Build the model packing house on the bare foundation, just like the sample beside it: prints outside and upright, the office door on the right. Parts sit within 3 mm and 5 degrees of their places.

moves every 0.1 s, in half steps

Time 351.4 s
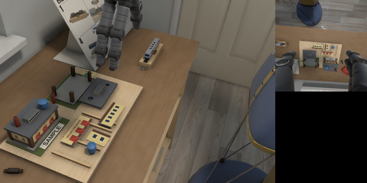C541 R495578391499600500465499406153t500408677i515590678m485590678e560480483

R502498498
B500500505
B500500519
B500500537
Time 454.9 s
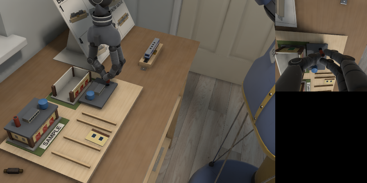C541 R480641436506599484593489465000t500489676i515516679m485505676e529526541

hold
R502502498
hold
R502498498
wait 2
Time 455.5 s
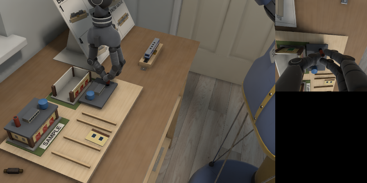C541 R480641437506599484593489465000t500489676i515515679m485505676e529527541

R500504500500502502500
R498508500
R500508500
R500504498
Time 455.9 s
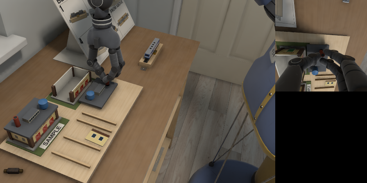C541 R480643437505599484593490465000t500489676i515515679m485505676e529528542

R502502498
R504500500
hold
R502500500504500498500
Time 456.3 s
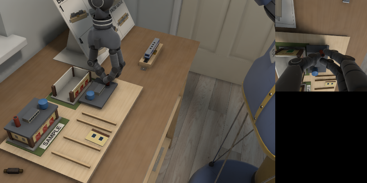C541 R480644437505599484593490465000t500489676i515515679m485505676e529529542

R500500496508500497500
R499502492513500493500
R497502490517500493500
R497502490517502493500
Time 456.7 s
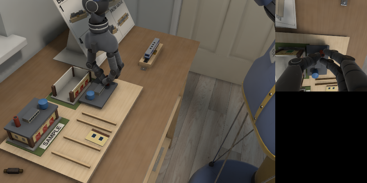C541 R479645436509599494592489463000t500489676i515515679m485505676e525526534

R499502492515502493500e478484444
R498502494512500495500
R500500494508498497500t500505498i500489496
R502498496504500498500
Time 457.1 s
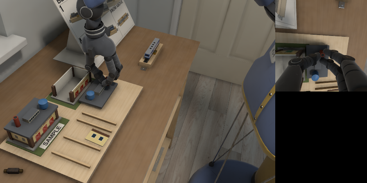C541 R479646435513599500592488462000t500489677i515515679m485505676e521523524

R502498500
hold
hold
hold
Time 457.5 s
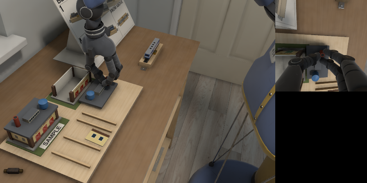C541 R479646436513599501592488462000t500489677i515515679m485505676e521523524

R502498496502500502500
R502500496
R502500496502500500500
hold
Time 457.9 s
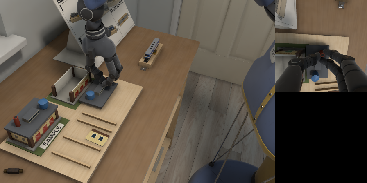C541 R479646435513599502592489462000t500489677i515515679m485505676e521523523

hold
Rt500504499i500492497
R502496498t500501500i500497499
R502494498t500499500i500501500m500501500
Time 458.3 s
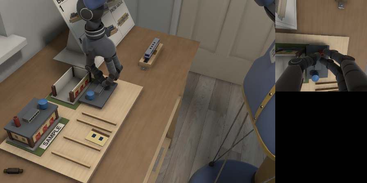C541 R479646435513599502592489462000t500488677i515515679m485505676e521523523

R502492498t500498499i500502500m500503500
R502478498t500497499i500504500m500504500
R501462492t500496499i500504499m500505500
R501460460500500504500t500488500i500511499m500515501
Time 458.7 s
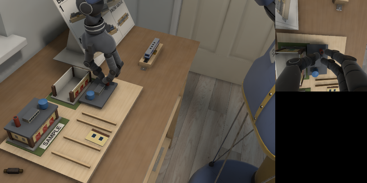C541 R479642435513599502592489462007t500485676i515519679m485509676e522521523

R500468424500502506500t500481501i500518500m500523502e486486449
R500480392499504508500t500483500i500514500m500521502e476490424
R499488378499504508500i500507500m500514501e470496414
R498492371499504510500e469502407
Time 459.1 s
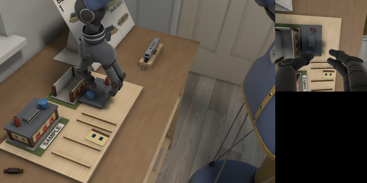C541 R479637411507600501591494460044t500466676i515534678m485532678e518518508

R497492373499504510500e471504406
R499494376497504510500e477506406
R501496384497504510500
R501504406497502508500
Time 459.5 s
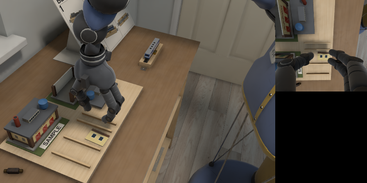C541 R478636389501600501590499457046t500465676i515534678m485533678e513518487

R501512434500502506500
R499518466
R501520486
R502516498498500502500
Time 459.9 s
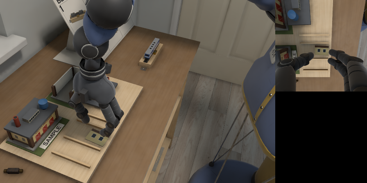C541 R478641380499600501590501456046t500465676i515534678m485533678e511521479

R502510498
R502504498
R502502498
hold
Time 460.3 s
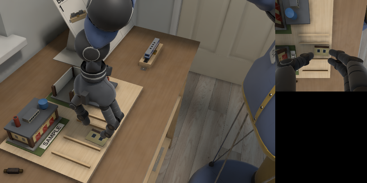C541 R478642380498600500590501456046t500465676i515534678m485533678e510522479

hold
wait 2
R502510498
R504522496
R504534496e488520495
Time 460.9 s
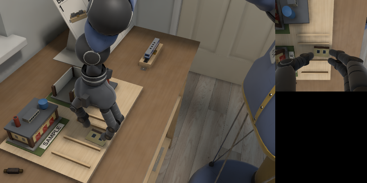C541 R478645380498600500590501456046t500465676i515534678m485533678e509524479

R506538496e488522495
R504532498e490520497
R502522498
R502508498
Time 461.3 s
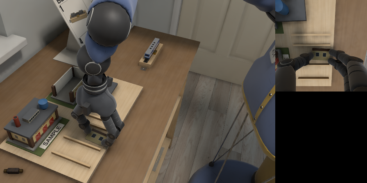C541 R478652380499600500590501456045t500465676i515533678m485533678e507527478

hold
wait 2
Rt500504500i500495500m500496500
hold
R502498498500500500500t500504500m500496500
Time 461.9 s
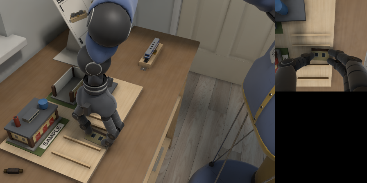C541 R478652380499600500590501456039t500468676i515530678m485530678e507527478

Rt500504500i500495500m500496500
Rt500499500i500495500m500496500
Rm500496500
Ri500495500m500501500
R500500498t500503500i500499500m500499500
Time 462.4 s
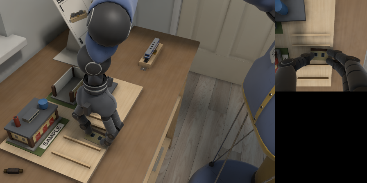C541 R479652380499600500590501456037t500467677i515526678m485527678e507527478

Rt500506499i500498499m500498499
Rt500509498i500495498m500495499
Rt500509497
Rm500495499
hold
Rt500509498
hold
R502492498
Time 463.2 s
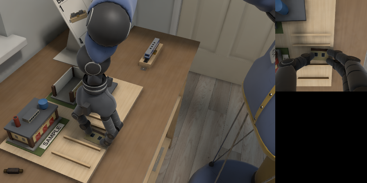C541 R478652380499600500590501456037t500468677i515527678m485527678e507527478

R502480498
R502470498
R502470498
R502478498
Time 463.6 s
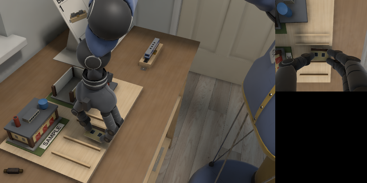C541 R478647380499600500590501456037t500468677i515527678m485527678e509525479

R502488498
R502492498
R502494498
R502494498
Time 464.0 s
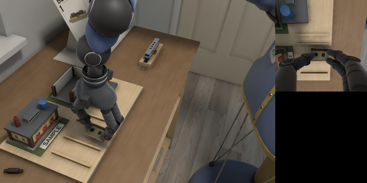C541 R479645380499600500590501456037t500468677i515527678m485527678e509524479

hold
hold
hold
R504498502500512500500
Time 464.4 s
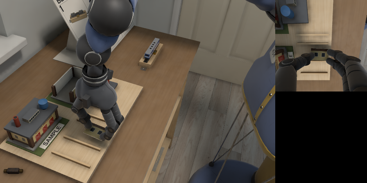C541 R479645380499600500590501456037t500468677i515527678m485527678e509524479

R506498504500528500500
R509496509500546500500
R513496511500562500500e494516522
R515496515500576500500e494520528
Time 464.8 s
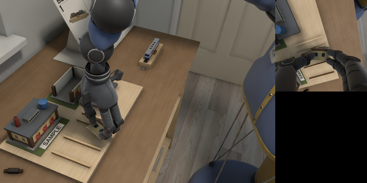C541 R480645382499600499572500431037t500468677i515527678m485527678e508526483

R517494517500584500500e492524529
R519494517500588500500e492526529
R517496517500588500500e505494518
R517496515500584500500e515470511
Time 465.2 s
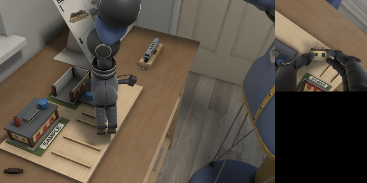C541 R483644386499600499517499401037t500468677i515527678m485527678e508528488

R515492515500578502500e519462507
R515496513500562500500e509484511
R509496511500546500500e501504512
R506502506500530500500e495514510
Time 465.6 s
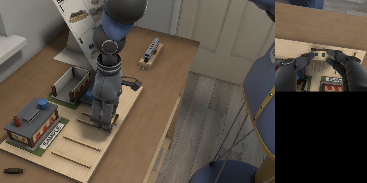C541 R486643389498600500470499404037t500468677i515527678m485527678e510524490

R504508502500518500500
R504508498500508500500
R504506496
R502504498
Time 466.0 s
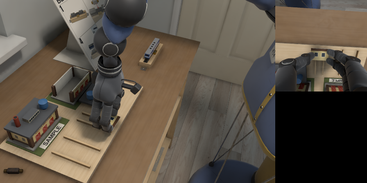C541 R486645389498600499462499407037t500468677i515527678m485527678e510526491

R502502498
hold
hold
hold
R500506498500502500500
